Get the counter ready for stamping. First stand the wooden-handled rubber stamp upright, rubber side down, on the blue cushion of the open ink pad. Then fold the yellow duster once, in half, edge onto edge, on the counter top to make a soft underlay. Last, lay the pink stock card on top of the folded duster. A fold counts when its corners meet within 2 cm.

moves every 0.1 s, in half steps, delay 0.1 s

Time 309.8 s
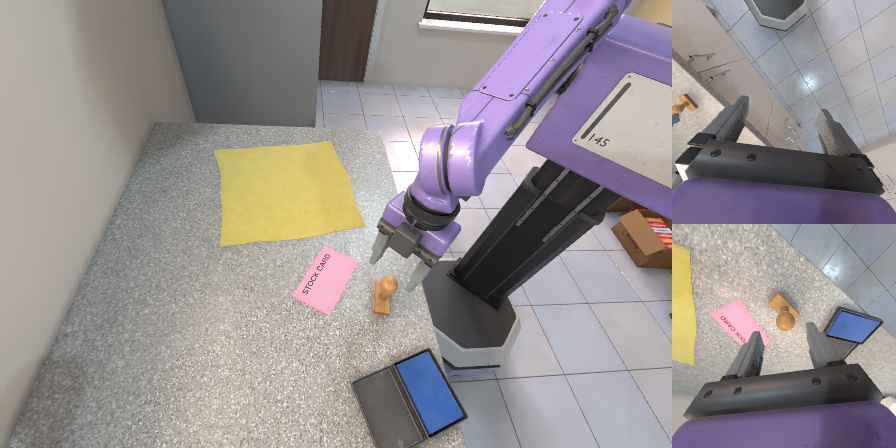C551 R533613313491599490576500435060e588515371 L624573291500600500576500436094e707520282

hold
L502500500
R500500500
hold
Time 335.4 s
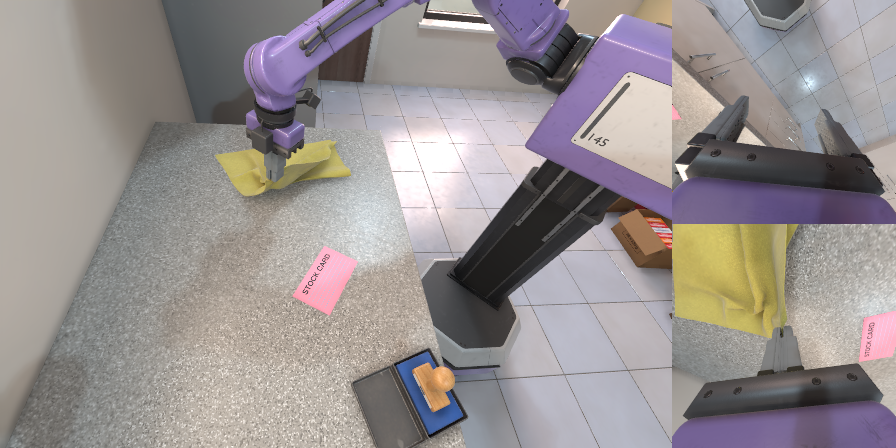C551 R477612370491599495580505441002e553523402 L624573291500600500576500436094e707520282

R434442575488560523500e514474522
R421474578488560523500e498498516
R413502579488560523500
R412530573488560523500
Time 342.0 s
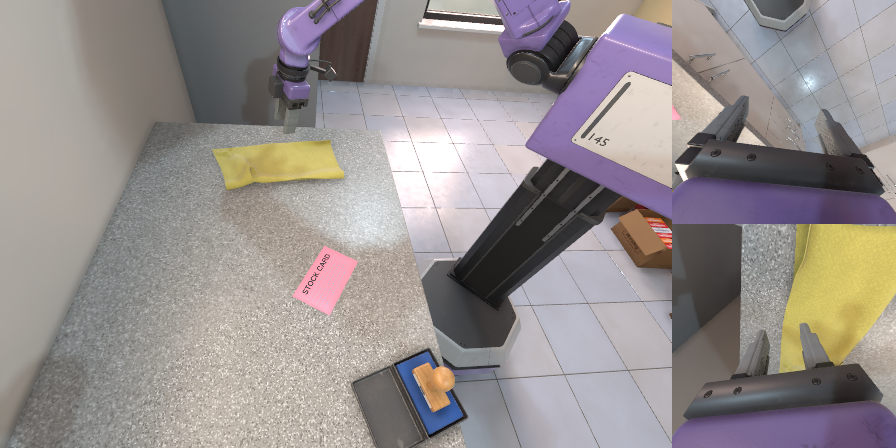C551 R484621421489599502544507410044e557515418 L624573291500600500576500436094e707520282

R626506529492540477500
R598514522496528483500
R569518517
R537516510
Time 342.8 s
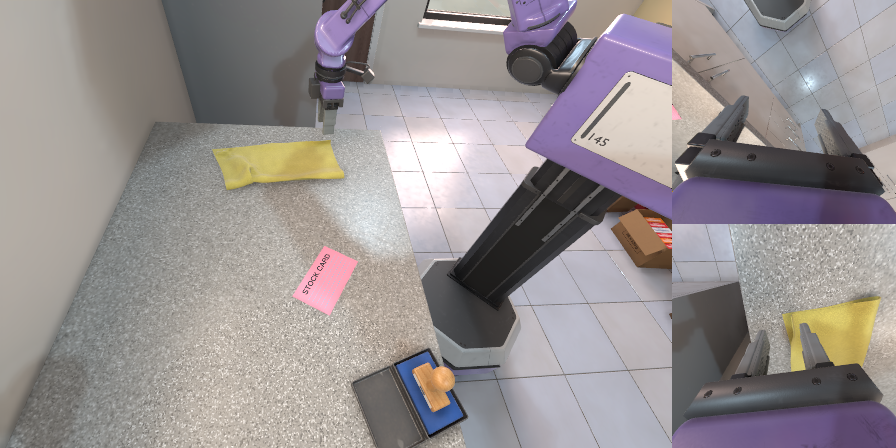C551 R504624426500600500525500403044e563509419 L624573291500600500576500436094e707520282

R500514498
R500528496
R498542496
R498546500
R497540506
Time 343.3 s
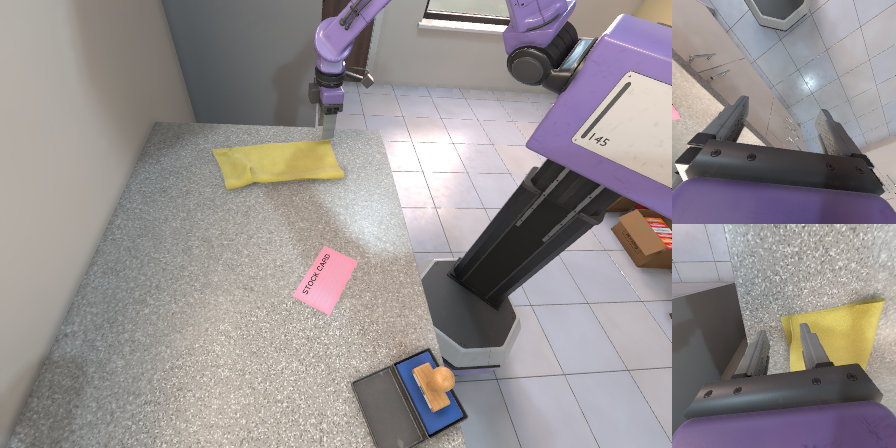C551 R504629425500600500526500403044e559512419 L624573291500600500576500436094e707520282

R499530512
R496518518
R496514522
R494510523
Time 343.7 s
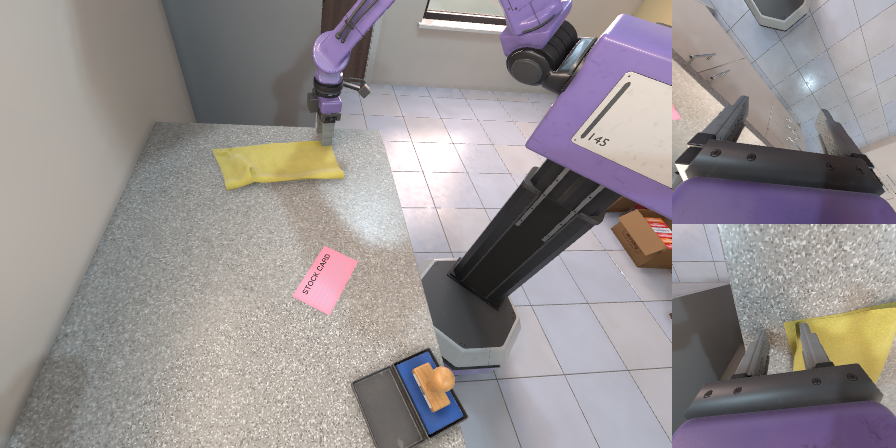C551 R503633427500600500525500403044e557514420 L624573291500600500576500436094e707520282

R494504523
R496484518
R499462510
R500436502
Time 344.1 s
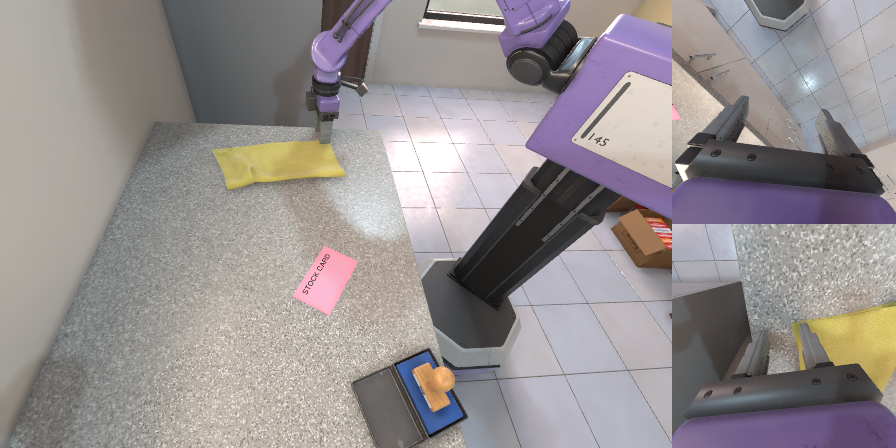C551 R502633431500600500526500403044e557514423 L623573291500600500576500436094e707520282

R500422500
R500426500
R502442500
R502466500
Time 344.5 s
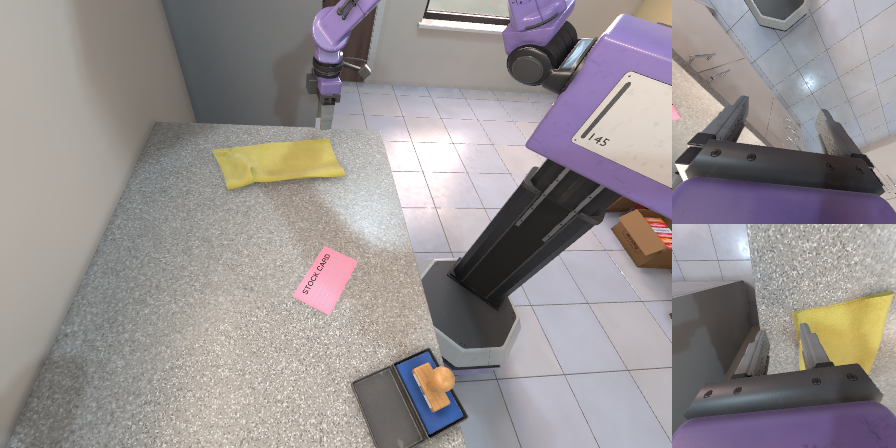C551 R502622431500600500526500403044e562509422 L624573291500600500576500436094e707520282

hold
hold
hold
R501500476500494500540
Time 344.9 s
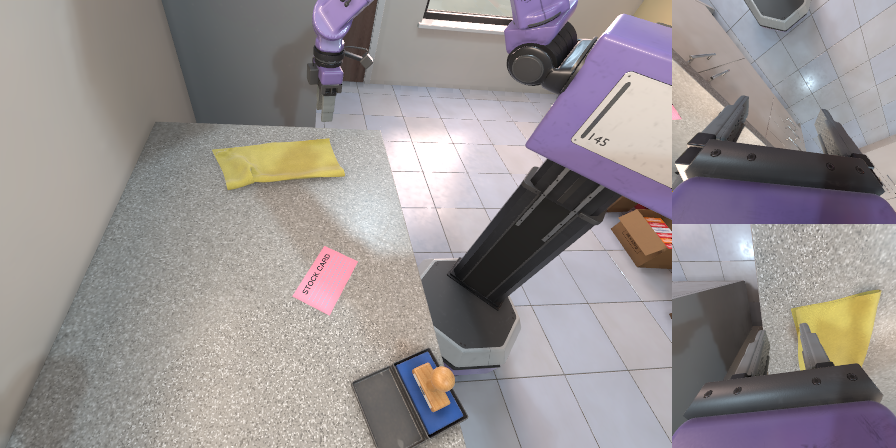C551 R502618431500600500525500403044e565507422 L624573291500600500576500436094e707520282

R501500450500486500540
R503500414500478500540
R504500390500472500510
R505500374500468500500
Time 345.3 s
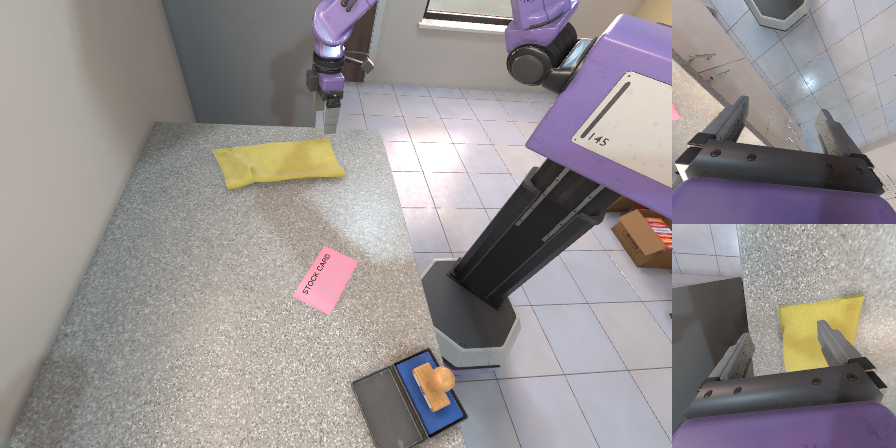C551 R503618419500600500536500407090e565507417 L624573291500600500576500436094e707520282

R506498368500466500500
R506498366500466500500
R506498364498466500500
R504500364498466500500
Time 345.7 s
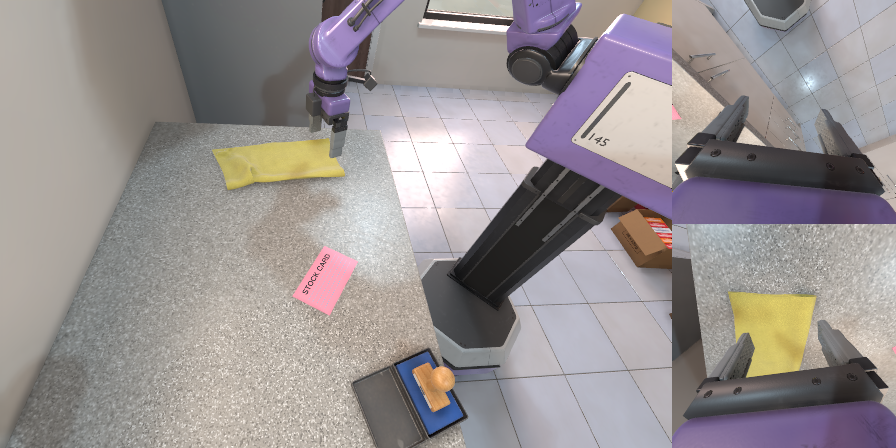C551 R504618396500600501554501416090e566507407 L624573291500600500576500436094e707520282

R506500364498466500500
R504500366498466500500
R504500366498466500500
R504500366498466500500
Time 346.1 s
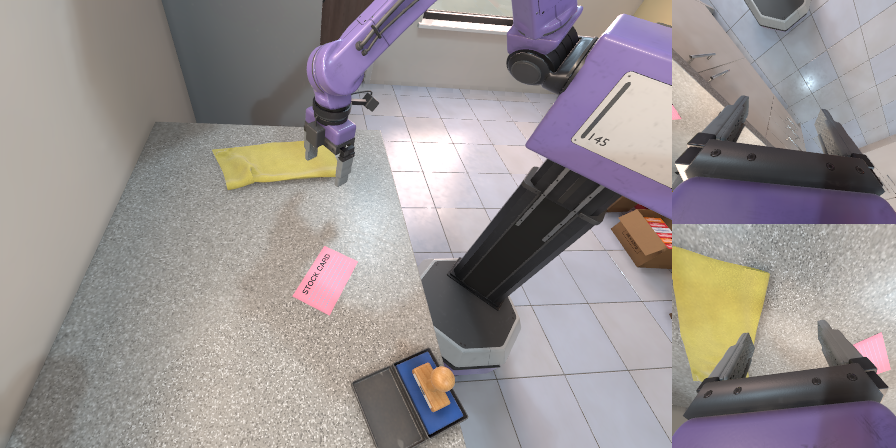C551 R505618373500600500570500429090e566511398 L624573291500600500576500436094e707520282

R506500364500466500500
R506498366500466500500
R506500364500466502500
R504500366498468502500
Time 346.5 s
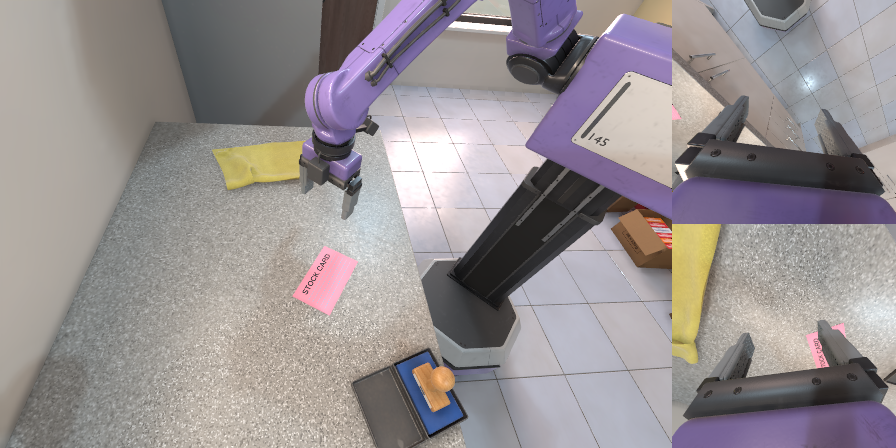C551 R506618349500600501583500445090e565517388 L624573291500600500576500436094e707520282

R506506368498472500500
R505520376498482500500
R504538388498490500500
R502550422
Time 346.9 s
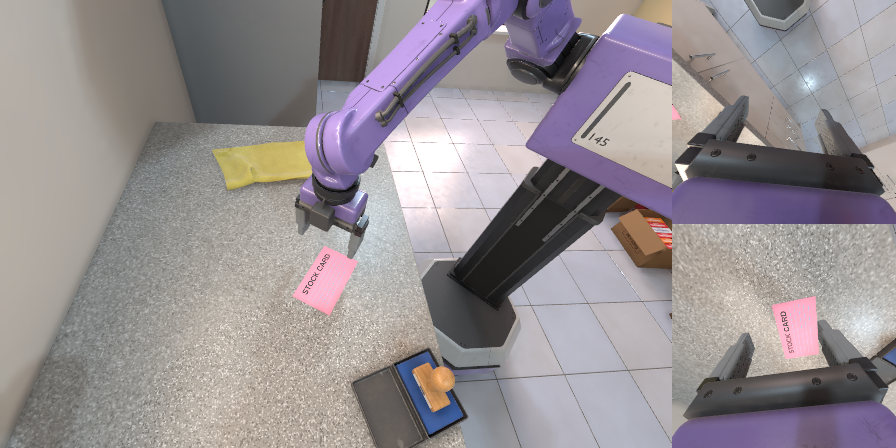C551 R507621327500600500590500456090e564528377 L624573291500600500576500436094e707520282

R500552458
R499538486
hold
R500504502
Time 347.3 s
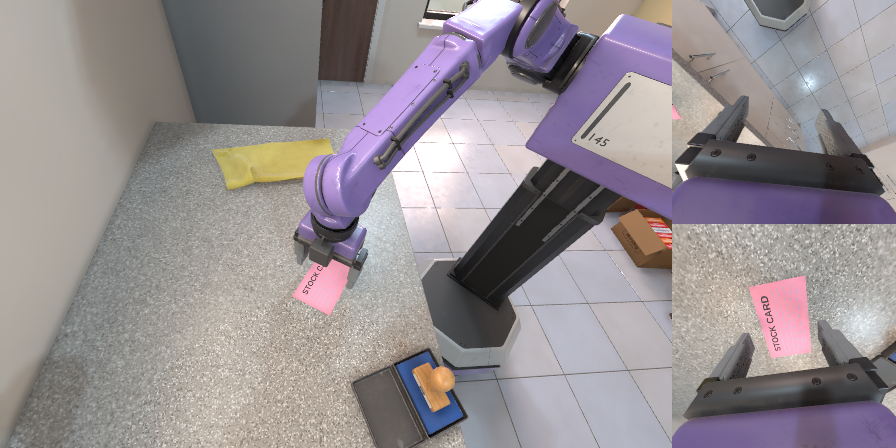C551 R508628322500600500590500456090e562535373 L624573291500600500576500436094e707520282

hold
hold
R502518500
R502536502
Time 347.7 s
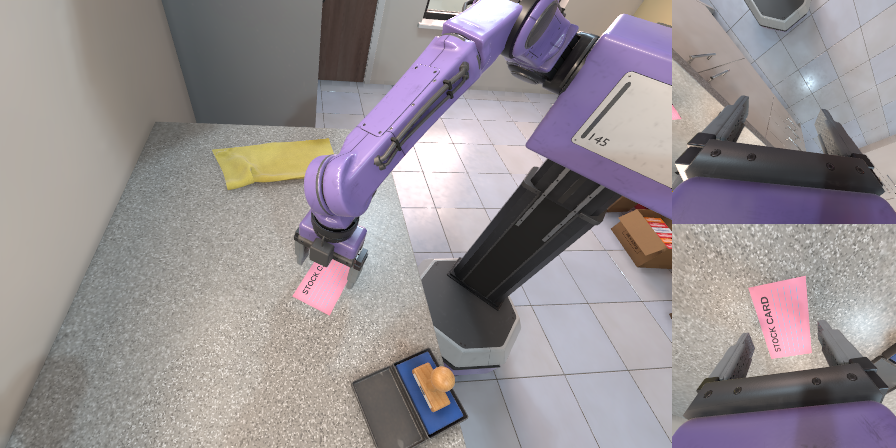C551 R508628322500600500590500456090e562535373 L624573291500600500576500436094e707520282

R504546502
R502540500
R502526500
hold
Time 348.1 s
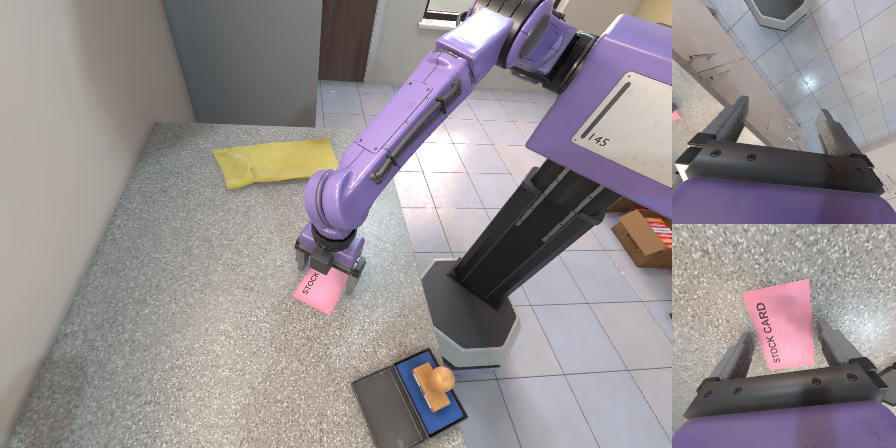C551 R508636322500600500590500456090e562539372 L624573291500600500576500436094e707520282

hold
R500502500500498500489
hold
hold
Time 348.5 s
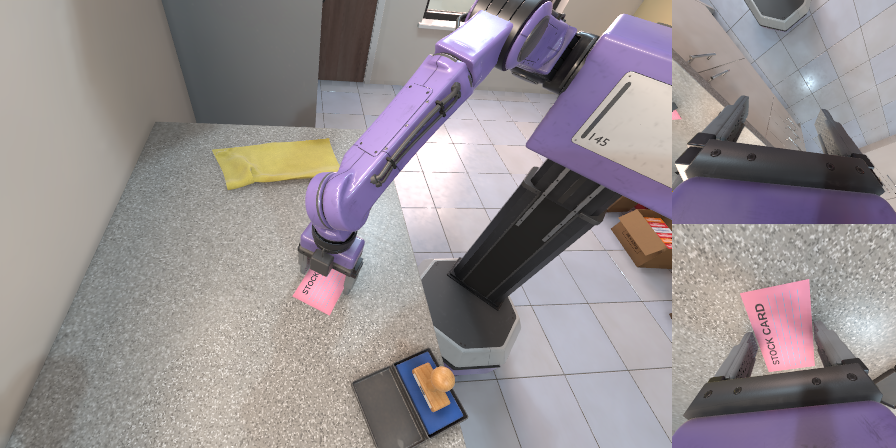C551 R508636322500600500590500457079e562539372 L624573291500600500576500436094e707520282

hold
R500502500500500500496
hold
R500502500500500500497
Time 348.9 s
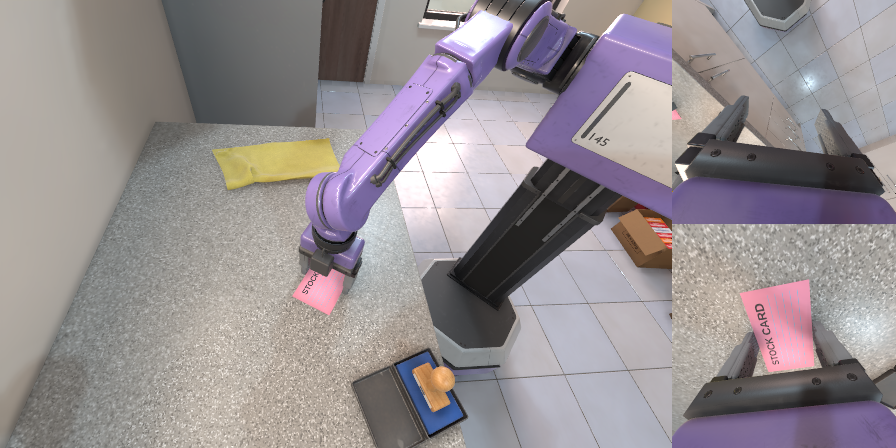C551 R508636322500600500590500457076e562539372 L624573291500600500576500436094e707520282

hold
R500498500
R500484500500500500496
R500468500500500500509
R500448500
R500442502e514470503
R500456502e512478501
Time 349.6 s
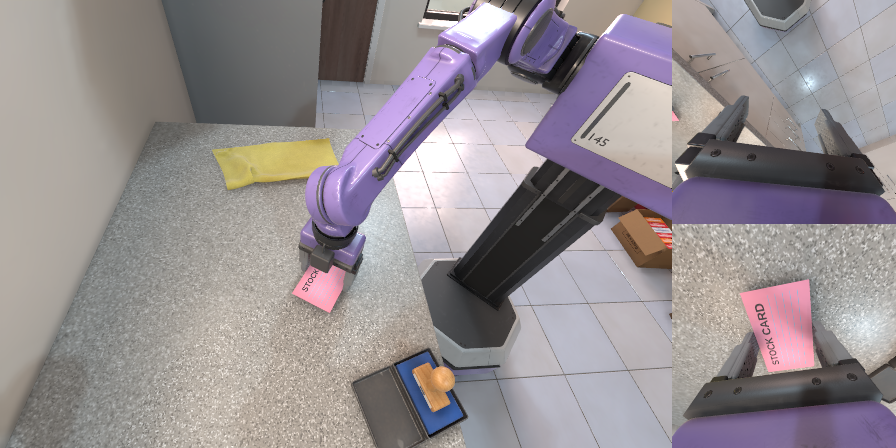C551 R508631322500600500590500457076e562536373 L624573291500600500576500436094e707520282

Re508490499
hold
hold
R500500500
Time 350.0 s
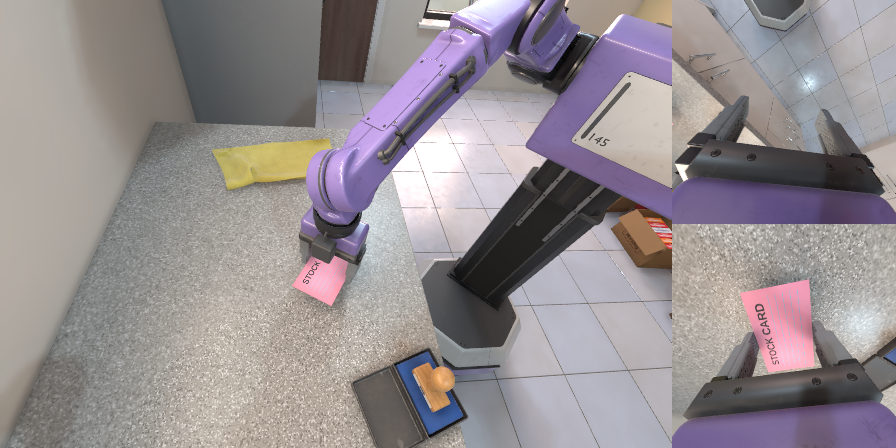C551 R508626322500600500590500457076e564534373 L624573291500600500576500436094e707520282

R500498504500502500500
R491498527500510500500
R480498556500520500500
R469498587500530500500
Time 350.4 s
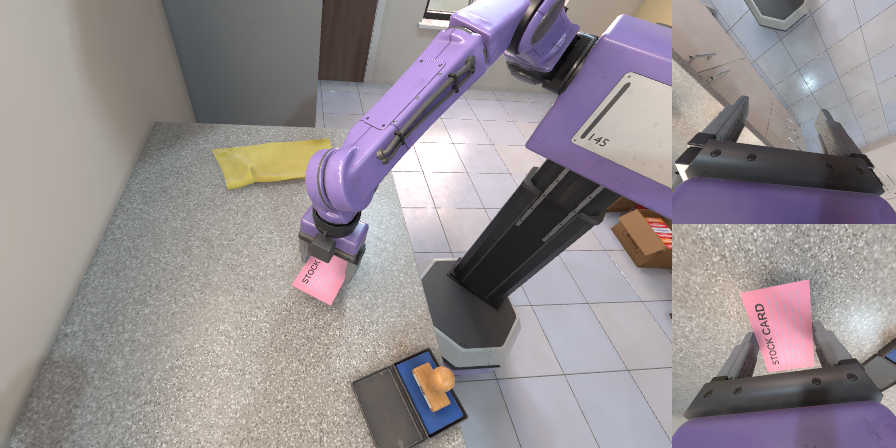C551 R508626323500600500590500456076e564533373 L624573291500600500576500436094e707520282

R463496607500538500500
R459496618500542500500
R459496622500542500500
R459496622502542500500
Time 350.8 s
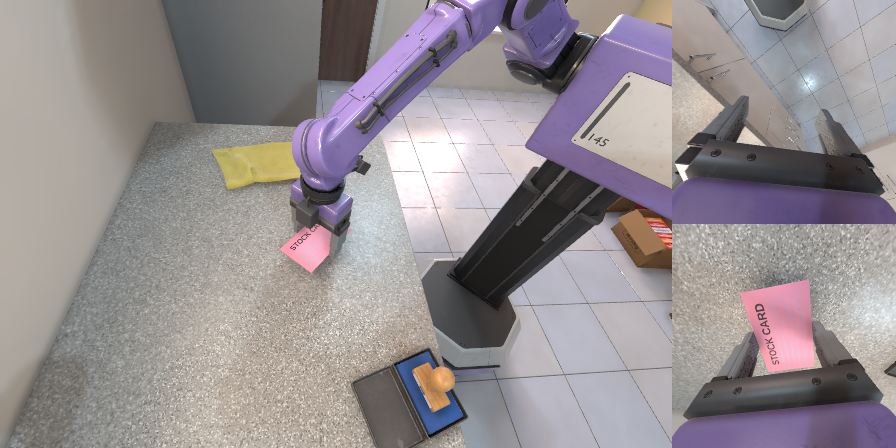C551 R501625342500600499577500436076e561526383 L624573291500600500576500436094e707520282

R459496620502542500500
R457496620502542500500
R457496620500542500500
R457496622500542500500
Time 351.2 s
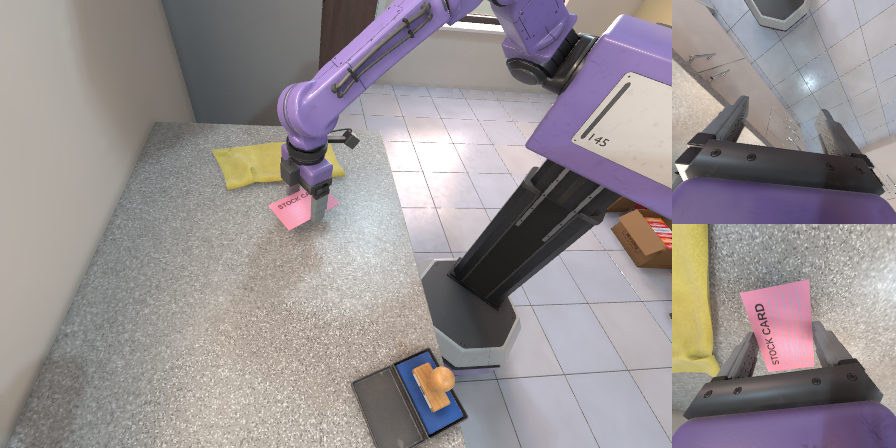C551 R493625363500600500558500419076e557523391 L624573291500600500576500436094e707520282

R457496622500542500500
R459496622500540500500
R459498620500538500500
R459508618502528500500
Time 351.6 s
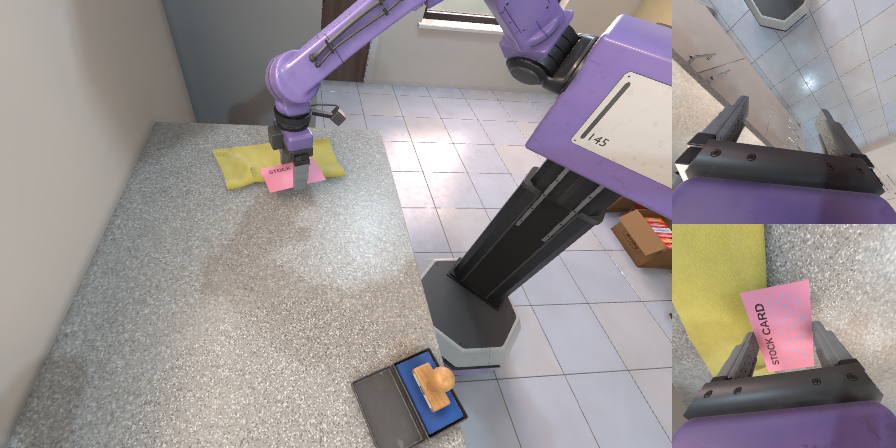C551 R485624384500600499536500407076e554523401 L624573291500600500576500436094e707520282

R460520610502518500500
R471538585
R480550556
R491550529
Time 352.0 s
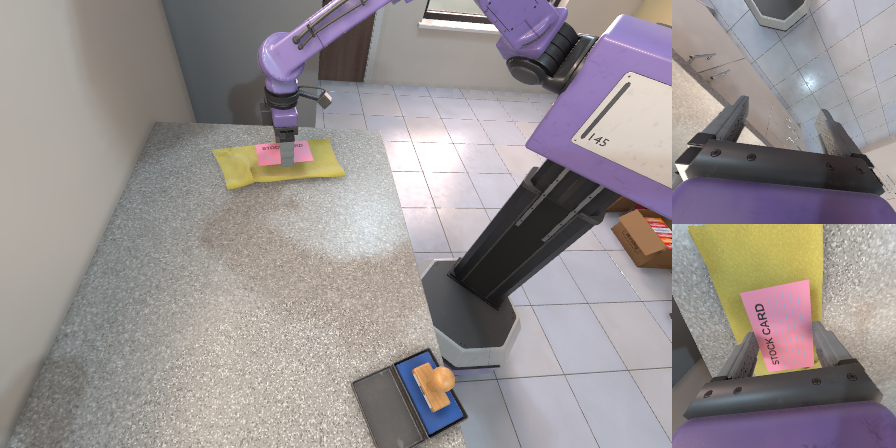C551 R479628402500600500526500403076e549528408 L624573291500600500576500436094e707520282

R497538512
R500522502
hold
hold
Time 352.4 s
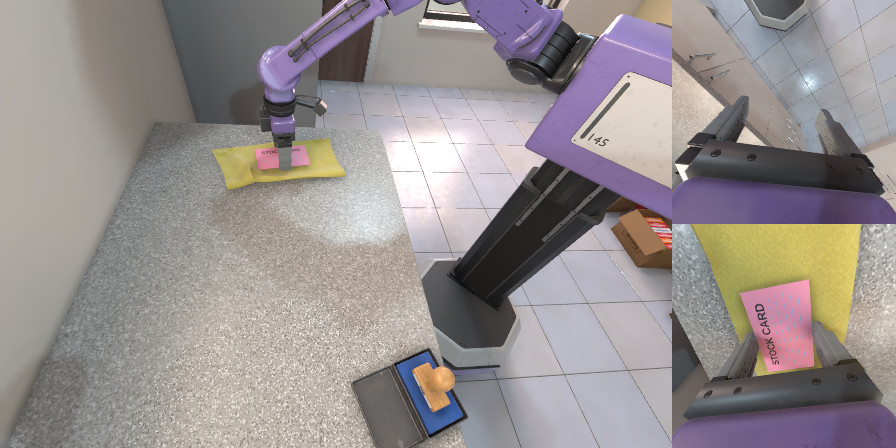C551 R478634404500600500526500403076e547531408 L624573291500600500576500436094e707520282

hold
R500500498500500500510
hold
hold
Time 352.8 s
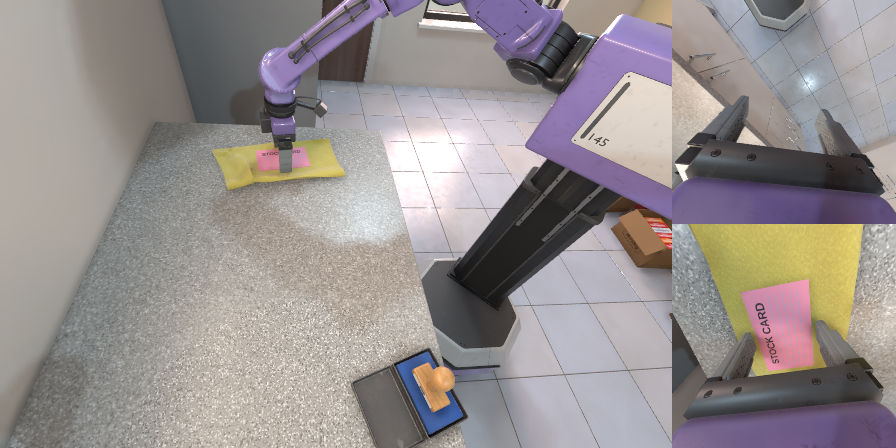C551 R478635404500600500526500403086e547531408 L624573291500600500576500436094e707520282

R500498500
R500496500
R500478500
R502456500500500500508
R510426501
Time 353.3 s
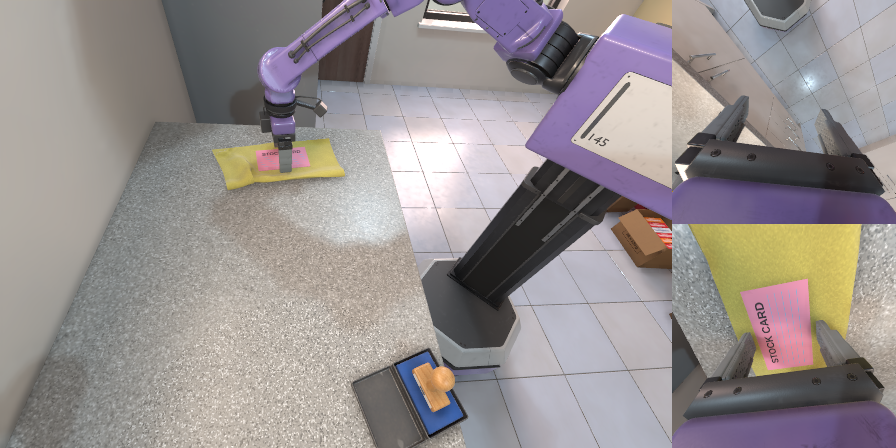C551 R478633404500600500526500403086e548529408 L624573291500600500576500436094e707520282

R522404504
R540392504
R555392508
R566400507e574418502
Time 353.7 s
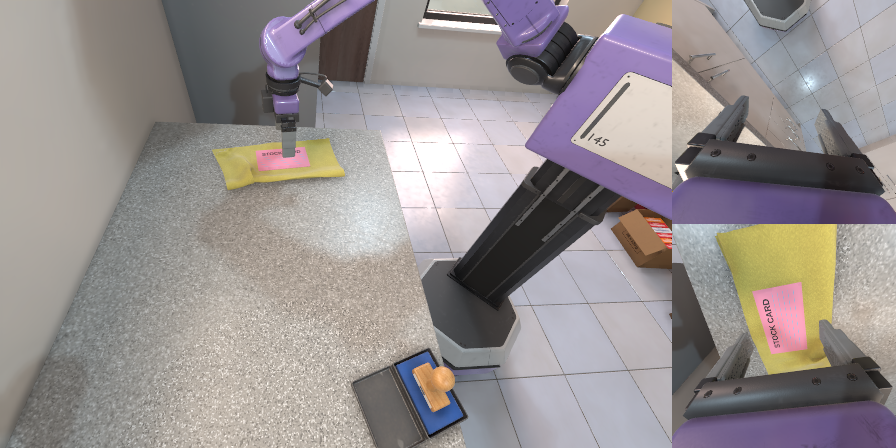C551 R482617404499600500526500403094e556517410 L624573291500600500576500436094e707520282

R570410507
R562430507
R548448505
R528472505
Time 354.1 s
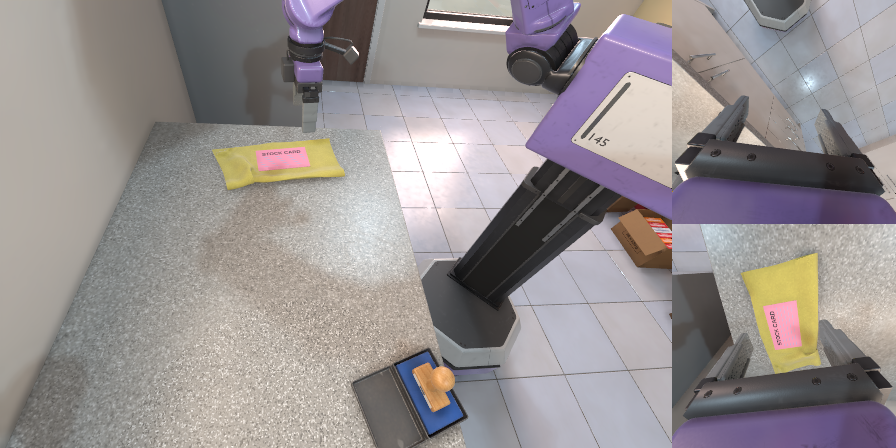C551 R493602406499600500526500403094e568505411 L624573291500600500576500436094e707520282

R512488501
hold
R500500500
hold
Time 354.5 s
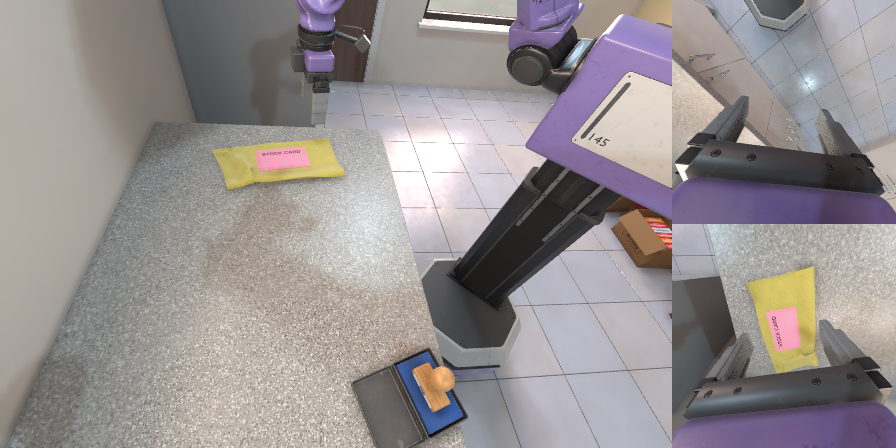C551 R496599406500600500526500403094e570504411 L624573291500600500576500436094e707520282

hold
hold
hold
hold
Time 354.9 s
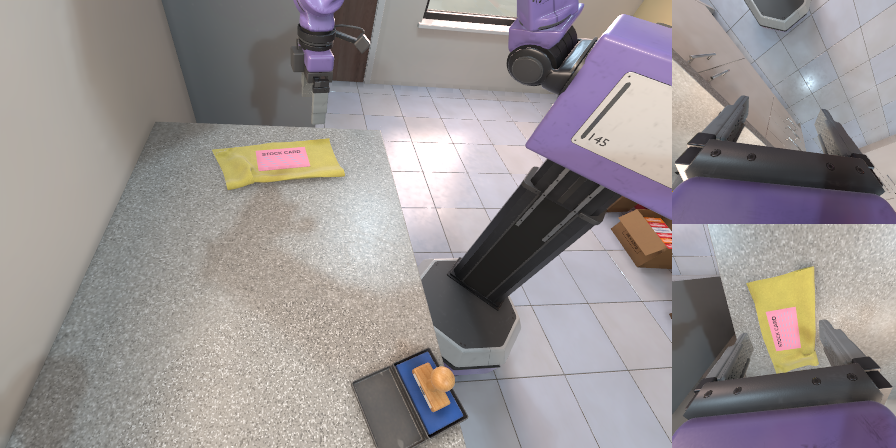C551 R496599406500600500526500403094e570504411 L624573291500600500576500436094e707520282

hold
hold
hold
hold
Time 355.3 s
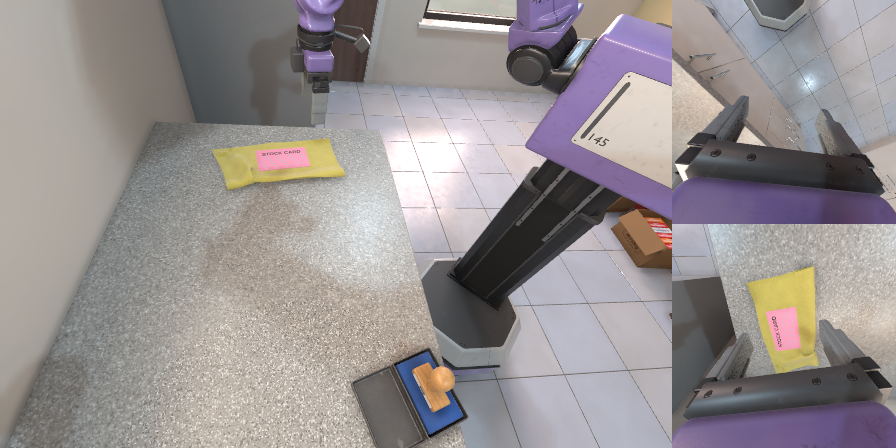C551 R496599406500600500526500403094e569504411 L624573291500600500576500436094e707520282

hold
hold
hold
hold
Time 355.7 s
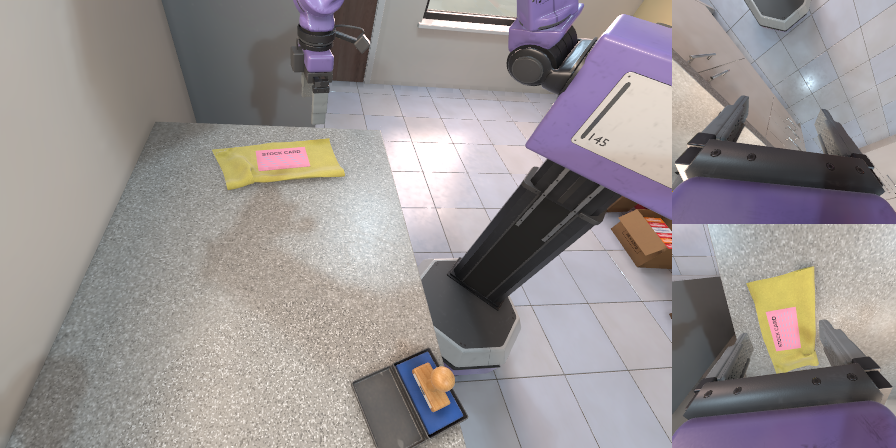C551 R496599406500600500526500403094e569504411 L624573291500600500576500436094e707520282

done
